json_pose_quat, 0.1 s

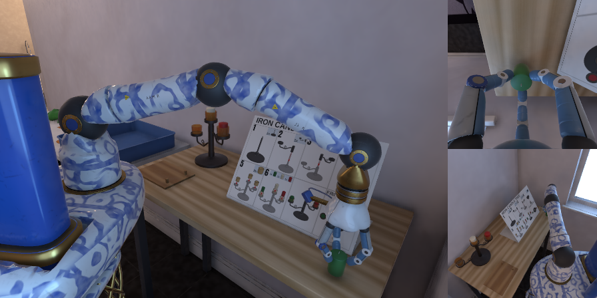R -25 -638 60, 0 0 -100, 43 -90 0, 33, tips 0 -26 146, 19 11 146, -22 13 146. Base. Camera -545 -432 511, 92 10 -37, 11 -99 1
{"arm": {"position": [-0.025, -0.638, 0.060], "rotation": [0.001, 0.975, 0.221, 0.001], "gripper": 0.033, "thumb": [0.000, -0.026, 0.146], "index": [0.019, 0.011, 0.146], "middle": [-0.022, 0.013, 0.146]}, "base": [0.000, 0.000, 0.000]}

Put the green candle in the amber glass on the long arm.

{"arm": {"position": [-0.012, -0.630, 0.079], "gripper": 0.019, "thumb": [0.000, -0.020, 0.145], "index": [0.011, 0.006, 0.143], "middle": [-0.014, 0.008, 0.143]}}
